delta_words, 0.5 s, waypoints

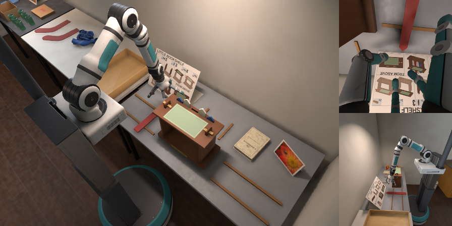R -127 1147 1053, 14 97 19, 3 -20 98, 64, tips 0 -40 146, 113 -36 129, 24 32 147, -23 32 146, -113 -37 129. Base. Camera 1365, -7 79 60, 100 9 0

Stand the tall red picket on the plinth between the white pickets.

R left 84 down 104 near 32 tipnear 10 ccw 34 tipleft 1 open 1t500500500i500500500m500500500r500500500l499500499 B500500500
